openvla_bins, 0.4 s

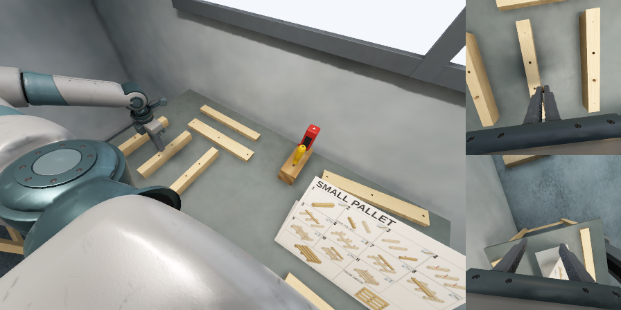R 656 350 299, 0 59 81, -88 39 -28, 76. L -314 -33 781, 1 59 81, 80 48 -36, 6. Base. Head 37 54. Camera 726, 0 -59 -81

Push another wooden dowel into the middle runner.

128 128 128 128 128 128 152 116 129 134 128 128 128 1 128 128 128 128 128
